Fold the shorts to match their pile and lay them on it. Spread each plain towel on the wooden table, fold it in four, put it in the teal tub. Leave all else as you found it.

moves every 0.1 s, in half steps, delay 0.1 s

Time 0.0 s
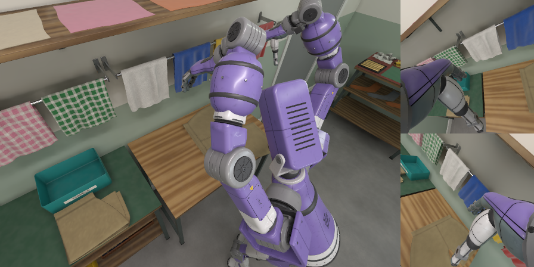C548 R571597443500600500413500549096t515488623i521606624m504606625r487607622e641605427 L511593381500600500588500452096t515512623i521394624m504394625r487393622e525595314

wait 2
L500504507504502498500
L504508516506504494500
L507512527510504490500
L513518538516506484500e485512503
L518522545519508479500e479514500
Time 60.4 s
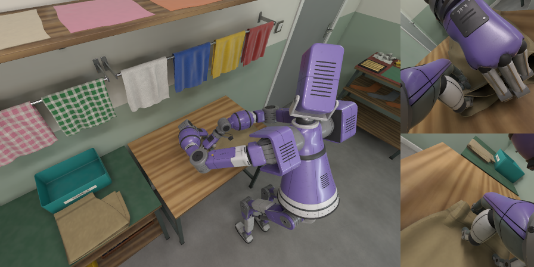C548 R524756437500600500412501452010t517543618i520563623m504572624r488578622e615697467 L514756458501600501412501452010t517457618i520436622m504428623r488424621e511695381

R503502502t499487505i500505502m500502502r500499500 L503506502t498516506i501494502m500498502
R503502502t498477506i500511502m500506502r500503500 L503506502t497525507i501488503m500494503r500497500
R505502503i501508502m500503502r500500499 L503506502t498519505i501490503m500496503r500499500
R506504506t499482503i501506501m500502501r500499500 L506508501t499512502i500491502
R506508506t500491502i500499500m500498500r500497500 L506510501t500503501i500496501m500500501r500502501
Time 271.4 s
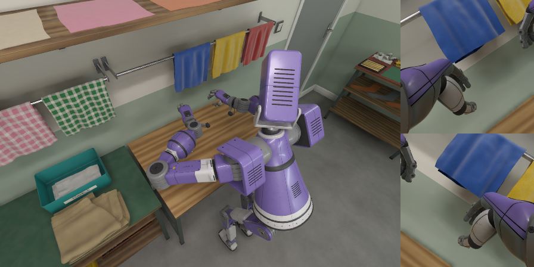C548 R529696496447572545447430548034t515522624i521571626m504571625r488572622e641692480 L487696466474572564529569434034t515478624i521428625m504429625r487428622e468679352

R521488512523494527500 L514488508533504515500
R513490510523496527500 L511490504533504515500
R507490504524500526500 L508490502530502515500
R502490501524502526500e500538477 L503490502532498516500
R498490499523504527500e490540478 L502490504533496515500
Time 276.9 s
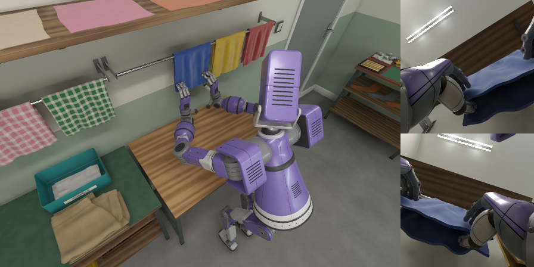C548 R512664513426444538535420451034t515522624i521571626m504572625r488572622e603698476 L480664487457440568469580551034t515478624i521428625m504429625r487428622e490699395

R515498506
R510498506
hold
R502500501
hold
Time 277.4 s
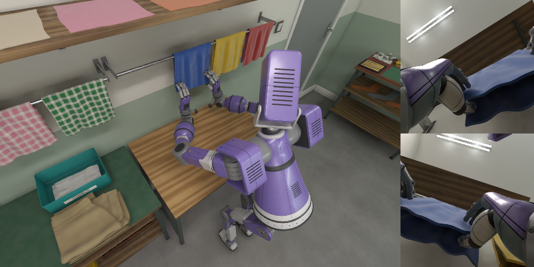C548 R515664514426444538535420451034t515522624i521571626m504572625r488572622e606698477 L480664487457440568469580551034t515478624i521428625m504429625r487428622e489699395

hold
hold
hold
hold
hold
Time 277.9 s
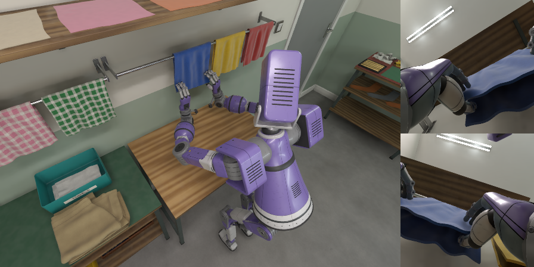C548 R515664514426444538535420451034t515522624i521571626m504572625r488572622e606698477 L480664487457440568469580551034t515478624i521428625m504429625r487428622e489699395

hold
hold
hold
hold
hold
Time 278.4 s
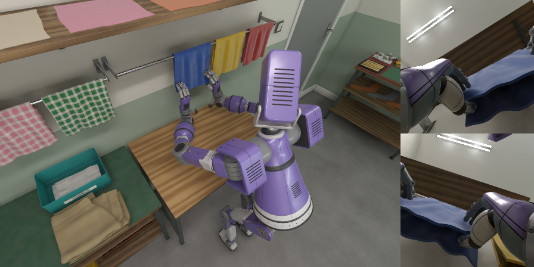C548 R515664514426444538535420451034t515522624i521571626m504572625r488572622e606698477 L480664487457440568469580551034t515478624i521428625m504429625r487428622e489699395

hold
hold
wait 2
R499502502t500501500i500498500m500499500r500499500 L497502501t500499500i500501500m500501500r500502500
R499504502t501506499i500496499r500494500 L497504501t500494499i500503499m500502499r500505500
R498504503t502520495i500488497m501494498 L499504502t501480495i500510498m500506498r500505500
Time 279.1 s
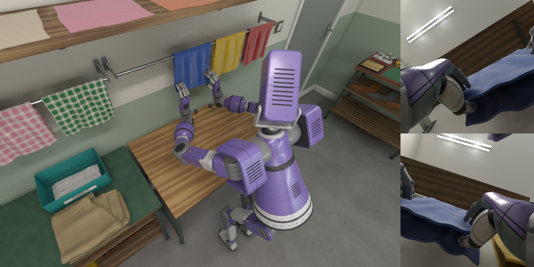C548 R515664514426444538535420451033t515523624i521570626m504571625r488571622e606698477 L480664487457440568468580551033t515477624i521429625m504429625r487429622e489699395

R498504503t503533488i499482494m501490497r500495500 L498504503t503468489i500517495m500510497r500504500
R498504503t503532486i499481494m500489497r500497500 L498506503t504468486i500519494m500511497r500503500
R498504503i499487496m500491498r500496500 L498506503t503479490i499514496m500509498r500504500
R498504503t503517492i500485495m500494499r500496500 Lt502482491i499514495m500507498r500505500
R499504502t503517492i500483494m500494499r500496500 L499504502t502481491i499515495m501506499r500505500
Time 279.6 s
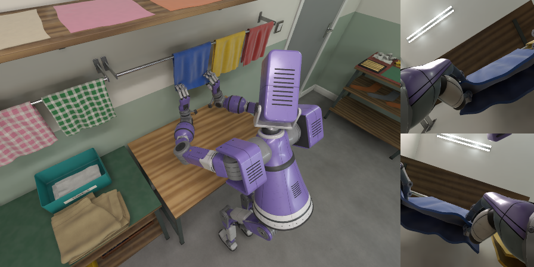C548 R514665515426444538535420451000t516547618i520560623m504560623r488563622e605698477 L479665488457440568469580551000t517454619i521440623m504440623r487437622e490699396

R499506502t503519491i499482493m500493498r500495500 L498504503t503480489i500517494m501507498r500504500
R498506503t503519490i498481492m500492497 L498506503t503479489i500518494m501508498r500504500
R498504503t503520490i499480492m501492497r500496500 L498504503i499519493m500509497
R498504503i500479492m501492497 L498504503499500502500t502477488r500503500
R498504503 L498504503t502476487i498520492m500509497r500503500
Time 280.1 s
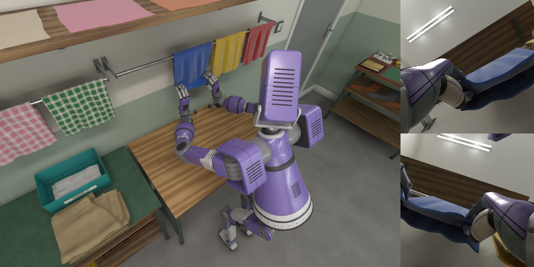C548 R514666516426444538535420451000t516548619i521560625m504559624r488557622e603698476 L479666489458440568468580551000t518454620i522441624m504443624r487443622e491699397

R496504502t504521489i499478491m500491497r500498500 L499504502
Rm500491497 Lt502475486i498521491m501509496r500502499
Rt505522488i503477490m500490496 L500502500i496521491m501508496r500502499
Rr500499500 Lt501474485r500502500
Ri504477491 Li496522491
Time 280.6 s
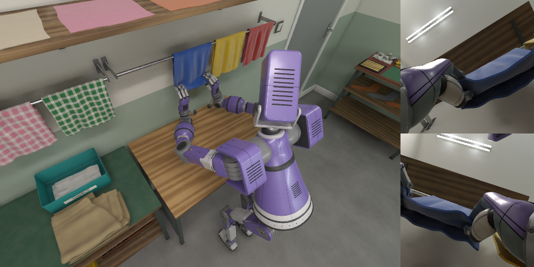C548 R513667516426444538535420451000t513547619i516560625m503558624r488555622e602698476 L479667489458440568468580551000t519454621i523441625m504446623r487446621e492699397

hold
hold
Rt504523487i499477490m501490496r500499500 Lt500473485m500507497r500501500
hold
Ri498477490
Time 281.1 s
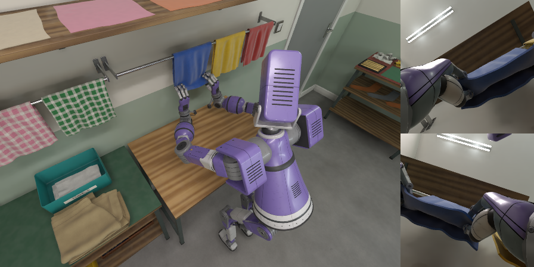C548 R514667516426444538535420451000t515547619i521559625m503557624r488554622e602698476 L479667489458440568468580551000t520453621i528443625m504448623r487448622e492699397

Rt505524487r500499500 Lt500473484i491522490m501507497r500501500
hold
Rm501490496r500499500 Lr500501500
Rt504525486i497477489r500498499 Li495524489
Ri497476489m502489495
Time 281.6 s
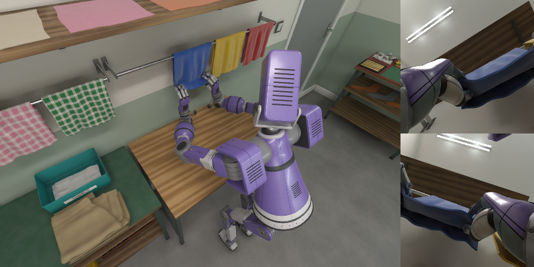C548 R514667516426444538535420451000t516548620i523558626m503557625r488553622e602698476 L479667489458440568468580551000t518452621i524441626m505449623r487449622e492699397

hold
R503500499
R506496494498500499500 L503496495498500499500
R511492485495500497500 L508492486495500497500e478498474
R519488476491500495500 L514488476492500493500
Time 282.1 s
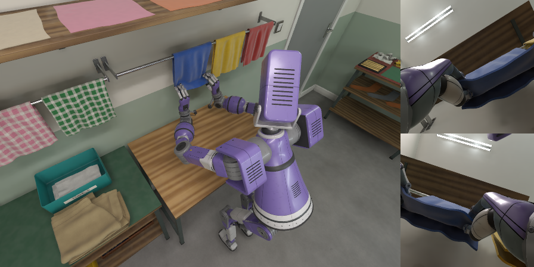C548 R514666515426445538535419452000t515548620i520558626m505556625r488551621e604698476 L479667488457441569469581550000t518452621i521440626m505449623r487449622e491699396

R526484467489500491500 L521482468489500491500
R531482462487500490500 L524480463486500492500
R532478461487500490500 L525478461484500491500
R528476463485500489500 L523474465484500491500
R525472468484500488500 L520470470484500491500
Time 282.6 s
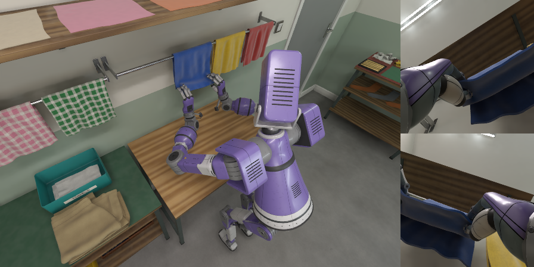C548 R521662506422457545527411462000t515548620i520558626m505556625r488551621e622701477 L485662479453454575476589539000t518452621i521440626m505449623r487449622e483700382

R520468474484500488500 L517466475485500489500
R516462480485500489500 L515464479484500488500
R515458481484498488500 L514458480483500490500e480482475
R514454483484500488500 L513454482483502490500
R512452484484500488500 L512450484483502490500
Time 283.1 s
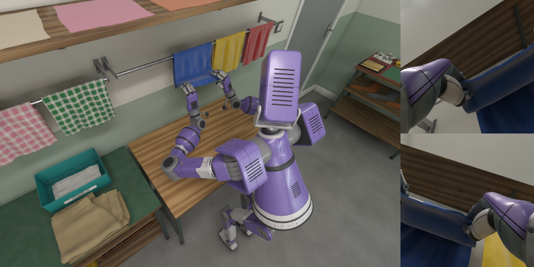C548 R526652500418474550516404477000t515548620i520558626m505556625r488551621e634701476 L489652473449472581485596524000t518452621i521440626m505449623r487449622e478698373

R512448484484500488500 L512448484481500489500
R511448485483500490500 L509448484482500487500
R511446485484500488500 L509448484484500488500e486466504
R510446487482500487500 L508446486483500490500e484460507
R511448488482500487500 L510446487483500490500e487458511
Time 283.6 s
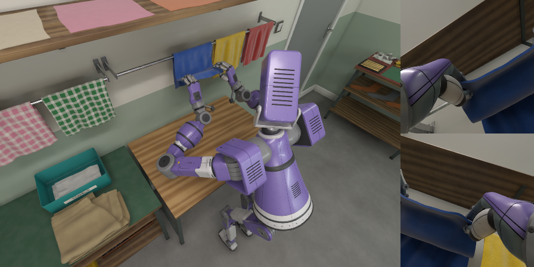C548 R529638496416491553506400493000t515548620i520558626m505557625r488551621e638696478 L492639469447491584496600508000t518452621i521440626m505449623r487449622e474691371

R510454487484500488500 L510452487483500490500e490460513
R509458489485500489500 L510458487484500491500e490462513
R507470492489500491500 L506470490489500491500e493470512
R506478494492500493500 L504476493492500493500e495476509
R504490498 L502488497497500498500
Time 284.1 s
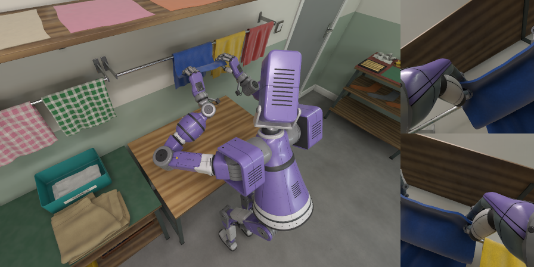C548 R531628493416506553496400506000t515548620i520558626m505557625r488551621e640681484 L494628466447508585504600494000t519452621i521440626m505449623r487449622e471681374

hold
hold
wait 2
B499500500
B493500500
L500500500 B483500500
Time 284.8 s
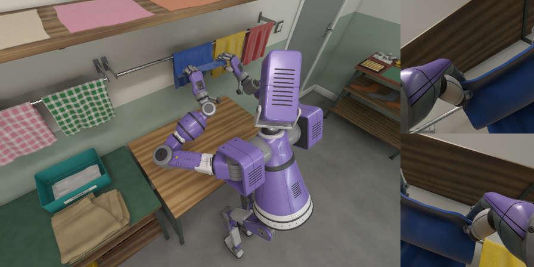C548 R532628493416508553495400507000t515548620i520558626m505557625r488551621e640679484 L494627466447508585505600493000t519452621i521440626m505449623r487449622e471679375

B472500500
B461500501
R503496495 B452500501
B445500501
B440500500
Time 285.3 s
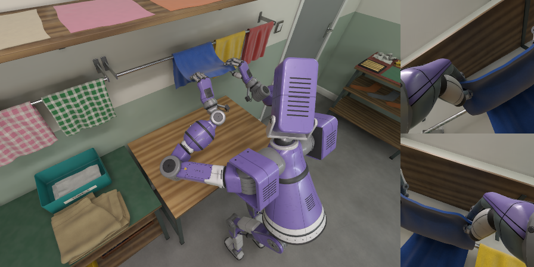C548 R543627477416508553495400507000t515548620i520558626m505557625r488551621e650679470 L505627450447508584505600493000t519452621i521440626m505449623r487449622e481679361

B436500501
B435499501
B436499501
B438500500
B442500500
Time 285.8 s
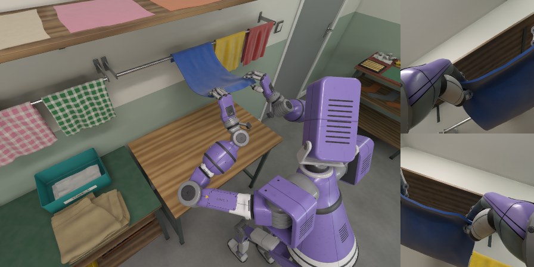C548 R563627448415508553495400507000t515548620i520559626m505557625r488551621e670679443 L526627421447508584505600493000t519452621i521440626m505449623r487449622e501679332

B450500501
B457500501
B467500501
B478500500
B488500500
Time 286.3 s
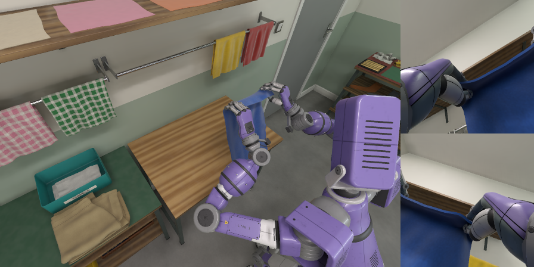C548 R577627428415507553495400506000t515548620i520558626m505557625r488551621e685679421 L540627401447508584504600493000t519452621i521440626m505449623r487449622e517679311

hold
hold
hold
hold
hold
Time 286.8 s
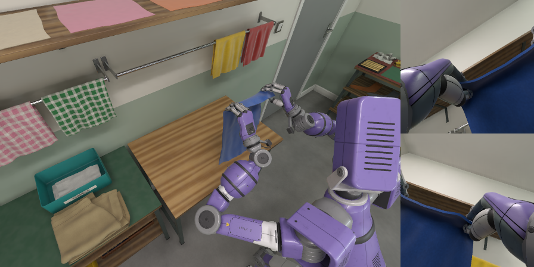C548 R578627427415508553495400507000t515548620i520558626m505557625r488551621e686679419 L541627400447508584505600493000t519452621i521440626m505449623r487449622e518679309

hold
hold
hold
hold
hold
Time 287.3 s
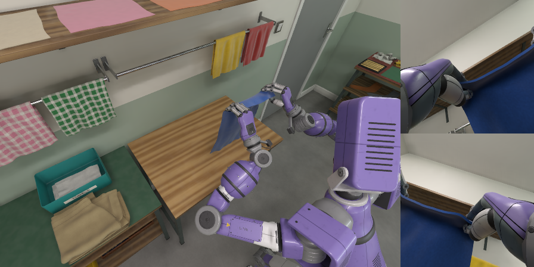C548 R578627427415508553495400507000t515548620i520558626m505557625r488551621e687679419 L541627400447508584505600493000t519452621i521440626m505449623r487449622e518679308

hold
hold
hold
hold
hold
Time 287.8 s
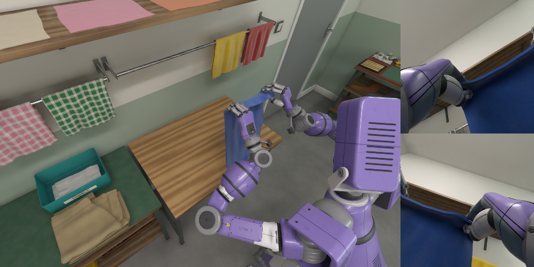C548 R578627427415508553495400507000t515548620i520558626m505557625r488551621e687679419 L541627400447508584505600493000t519452621i521440626m505449623r487449622e518679308

hold
hold
hold
hold
hold
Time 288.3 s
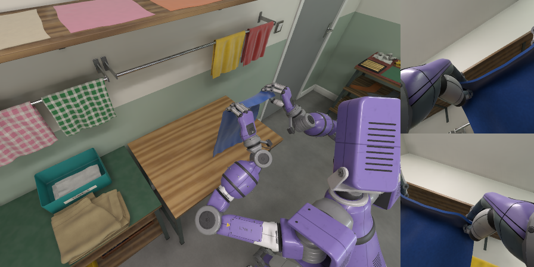C548 R578627427415508553495400507000t515548620i520558626m505557625r488551621e687679419 L541627400447508584505600493000t519452621i521440626m505449623r487449622e518679308

hold
hold
hold
hold
hold
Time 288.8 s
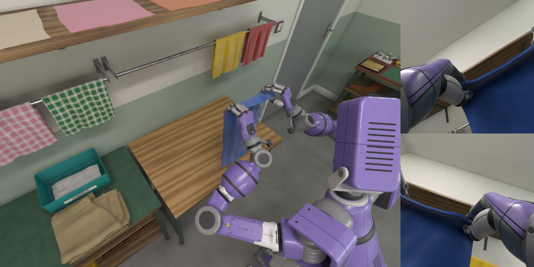C548 R578627427415508553495400507000t515548620i520558626m505557625r488551621e687679419 L541627400447508584505600493000t519452621i521440626m505449623r487449622e518679308

hold
hold
hold
hold
hold
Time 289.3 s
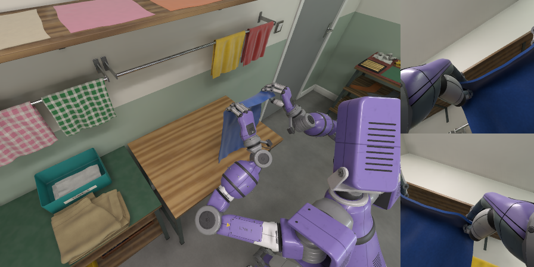C548 R578627427415508553495400507000t515548620i520558626m505557625r488551621e687679419 L541627400447508584505600493000t519452621i521440626m505449623r487449622e518679308

hold
hold
hold
hold
hold
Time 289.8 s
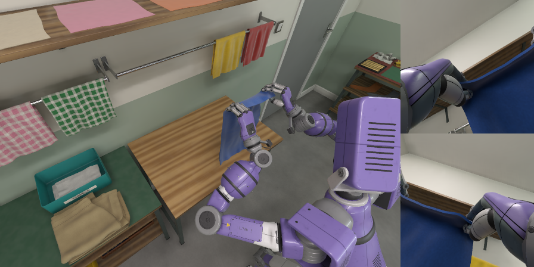C548 R578627427415508553495400507000t515548620i520558626m505557625r488551621e687679419 L541627400447508584505600493000t519452621i521440626m505449623r487449622e518679308

hold
hold
hold
hold
hold
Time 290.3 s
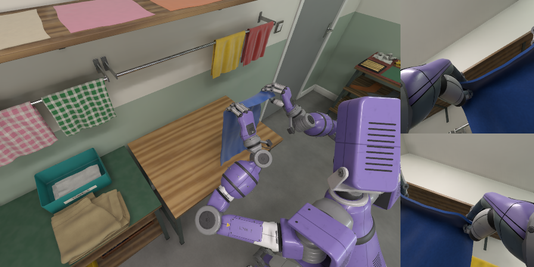C548 R578627427415508553495400507000t515548620i520558626m505557625r488551621e687679419 L541627400447508584505600493000t519452621i521440626m505449623r487449622e518679308

hold
hold
hold
hold
B501503497
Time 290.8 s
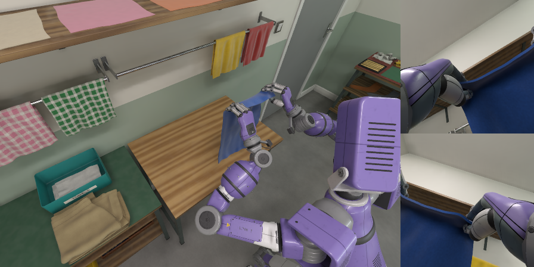C548 R578627427415508553495400507000t515548620i520558626m505557625r488551621e687679419 L541627400447508584505600493000t519452621i521440626m505449623r487449622e518679308

B502506492
B503510488
B504513484
B506516481
B507519477
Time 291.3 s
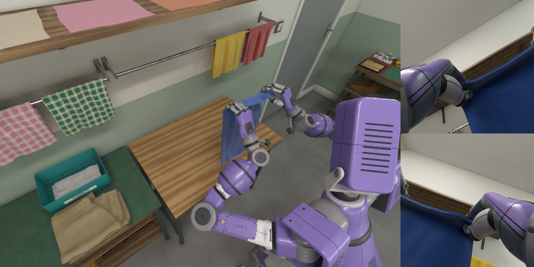C548 R578627428417508556495400507000t515548620i520558626m505557625r488551621e687679416 L540627402450508586504600493000t519452621i521440626m505449623r487449622e515679311

B507523472
B508525469
B509528466
B510530464
B511532461
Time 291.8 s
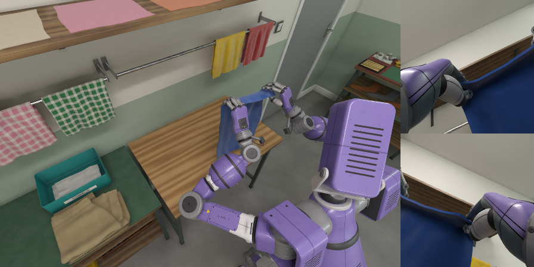C548 R580627430425508565496400507000t515548620i520558626m505557625r488551621e686679407 L539627409461508591503600492000t519452621i521440626m505449623r487449622e503679321

B512533459
B513535456
B512536456
B513538453
B513539452
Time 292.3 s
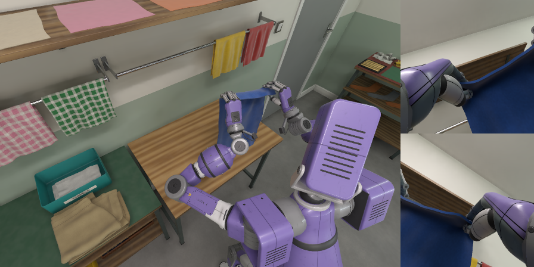C548 R581627433436508576497400508000t515548620i520558626m505557625r488551621e682679393 L538627419476508597502600492000t519452621i521440626m505449623r487449622e489679338

B513538453
B514538453
B514538453
B513537455
B512536456
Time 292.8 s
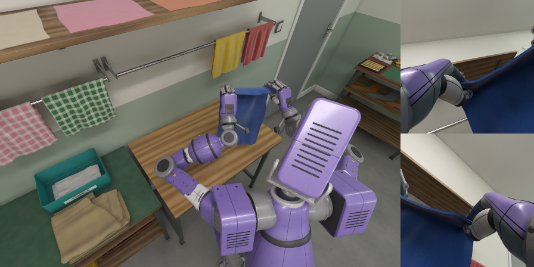C548 R584627436451508587499400508000t515548620i520558626m505557625r488551621e676679379 L538627430494508599501600492000t519452621i521440626m505449623r487449622e476679359

B512534457
B511532460
B510531462
B510529465
B509527468
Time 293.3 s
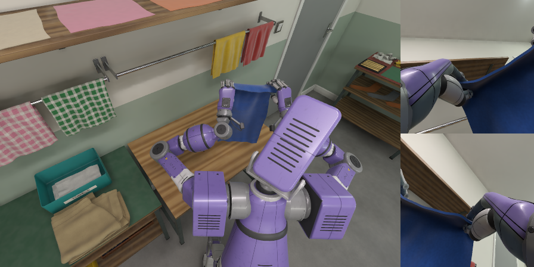C548 R587627439465508593500400508000t515548620i520558626m505557625r488551621e668679367 L541627440509508599499600492000t519452621i521440626m505449623r487449622e468679379

B508523472
B506520475
B505517479
B505514483
B504511487
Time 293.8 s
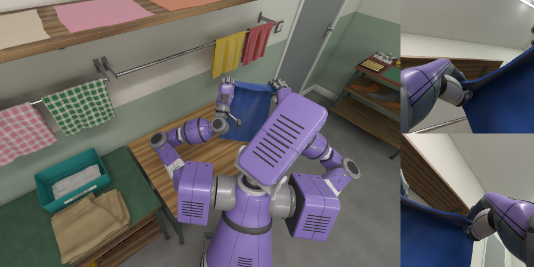C548 R588627440474508596501400508000t515548620i520558626m505557625r488551621e662679360 L542627445519508598499600492000t519452621i521440626m505449623r487449622e464679393

Li499526488 B502507491
B501504495
hold
hold
hold
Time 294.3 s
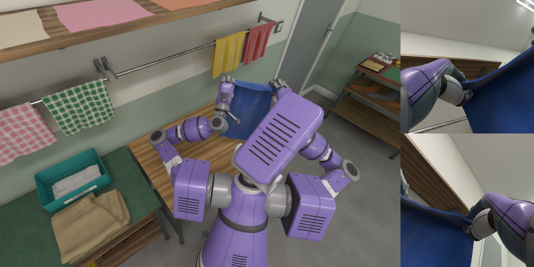C548 R589627440476508597501400508000t515548620i520558626m505557625r488551621e661679358 L543627447521508597498600492000t519452621i521440626m505449623r487449622e463679398

hold
hold
hold
hold
hold
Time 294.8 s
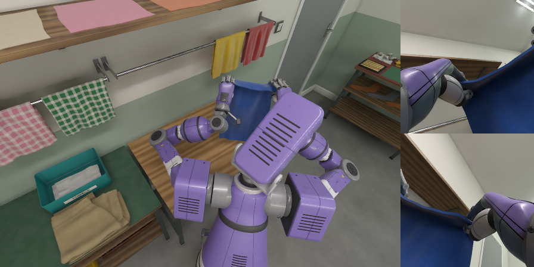C548 R589627440476508597501400508000t515548620i520558626m505557625r488551621e661679358 L543627447521508597498600492000t519452621i521440626m505449623r487449622e463679397

hold
hold
hold
hold
hold
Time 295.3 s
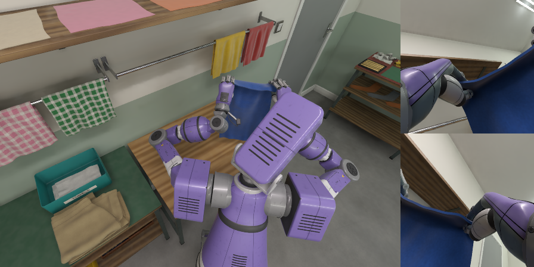C548 R589627440476508597501400508000t515548620i520558626m505557625r488551621e661679358 L543627447521508597498600492000t519452621i521440626m505449623r487449622e463679397

hold
hold
hold
hold
hold
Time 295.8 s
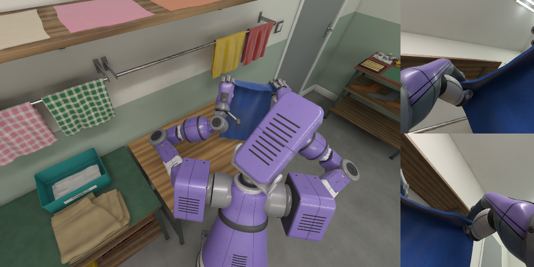C548 R589627440476508597501400508000t515548620i520558626m505557625r488551621e661679358 L543627447521508597498600492000t519452621i521440626m505449623r487449622e463679397

hold
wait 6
R501502503497502501500 L500502507497502501500
R500504504494504503500 L504504514494506503500
R500506507491504504500 L503504523492508507500
R499508509488506505500 L504506530489510507500
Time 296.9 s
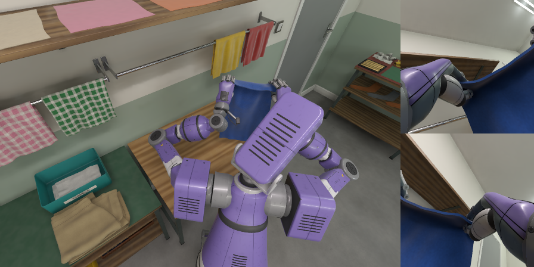C548 R589628441478510597503401511000t515548620i520558626m505557625r488551621e660679359 L544628449524512596496599489000t519452621i521440626m505449623r487449622e462679397

R501508510485508505500 L506508534486512508500
R502508513484508504500 L507510536485514510500
R502510513483508506500 L507510539485514510500
R500510512483508506500 L507510539485514510500e488474497
R502510513483508506500 L508508537485514510500e489470498
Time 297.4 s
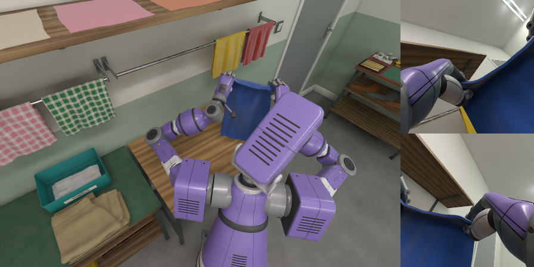C548 R589631444484523596509404525000t515548620i520558626m505557625r488551621e658677363 L546631459533527591486596477000t519452621i521440626m505449623r487449622e459675396

R501510514483508506500 L507508539485514510500e493472500
R499510513483508506500 L507510539485514510500e495472501
R499510513483508506500 L509512540485514510500
R499508513483508506500e487484518 L510510538485514510500
R501508514483508506500e485484519 L511510537485514510500
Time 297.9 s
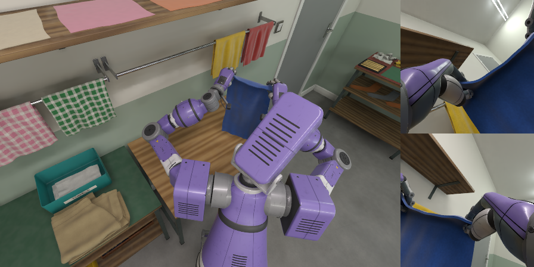C548 R589635448489538592517410540000t515548620i520558626m505557625r488551621e654674369 L549635469541542581473590466000t519452621i521440626m505449623r487449622e458667397

R499510513484508507500e485488519 L511510537485514510500
R498512515485508505500 L512512539483514509500
R497510517484508504500 L512510539482514511500
R498510515483508506500 L513510538484514512500
R498508515483510506500 L515510539485514510500
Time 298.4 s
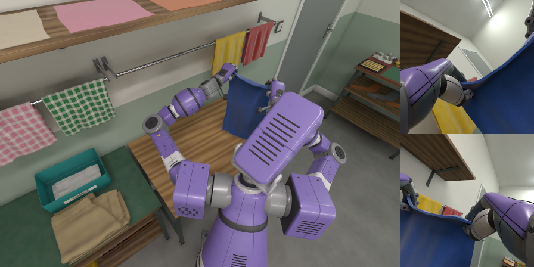C548 R589638452493551586525418551000t515548620i520558626m505557625r488551621e650670374 L552638479546558567461581457000t519452621i521440626m505449623r487449622e460657398

R496508519483510506500 L515510541485512510500
R495508520483508506500 L517508547485512510500
R497508521483508506500 L518506549485512510500
R496508523483508506500 L517504547485512510500e563498527
R494508522484508507500 L517508542485514510500e572516532
